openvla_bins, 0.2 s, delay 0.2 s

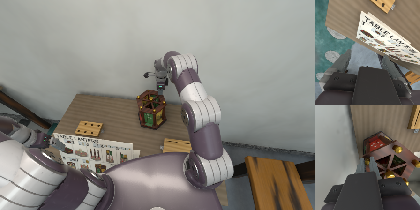R 19 -88 891, -1 55 83, -2 83 -55, 16. L -480 200 600, 1 57 82, 98 -17 11, 94. Base. Camera 920, 0 -56 -83

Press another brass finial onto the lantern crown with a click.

128 128 128 128 128 128 77 128 128 128 128 128 128 255 128 128 128
